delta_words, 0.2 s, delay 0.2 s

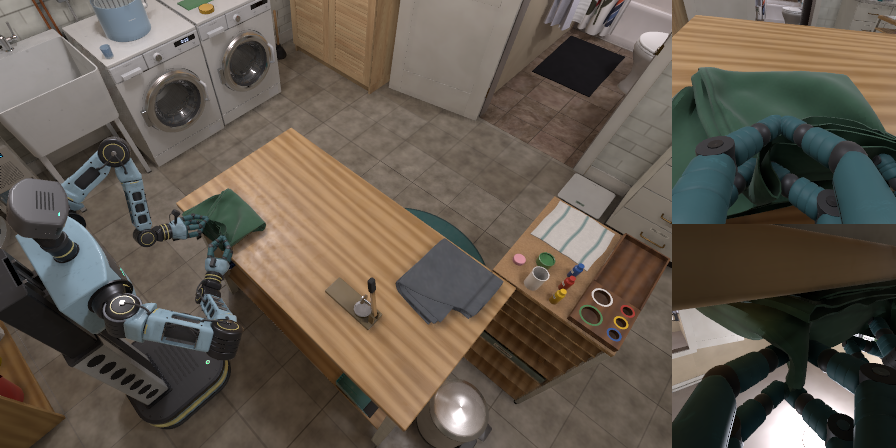R -418 1273 799, 11 -9 99, -99 2 11, 3, tips 19 1 129, 19 20 131, -19 5 132, -19 -5 132. L -504 1270 881, 77 38 52, 59 -11 -80, 0, tips 19 3 132, 19 -7 133, -19 -26 130, -19 -10 124. Base. Camera 1334, 0 82 57, 100 -1 0

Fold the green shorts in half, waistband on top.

R right 1 near 1 tipaway 0 close 2t499521486i500463480m500464472r500536472 L left 1 tipaway 0 open 12t500519500i500484498m500499501r500533507 B500500500
